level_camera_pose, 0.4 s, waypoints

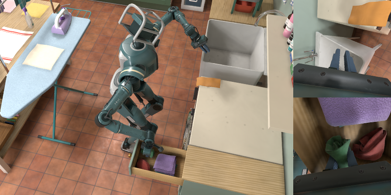R 16 1713 868, -4 100 0, -22 -1 -97, 23. L 444 1428 1541, 67 72 -19, -69 70 19, 14. Base. Camera 2458, 0 79 61, 100 0 0
R504928467496600500478499403023 L611857635567572481431570519014 B500500500

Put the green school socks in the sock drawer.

R504930467496600500478499403022
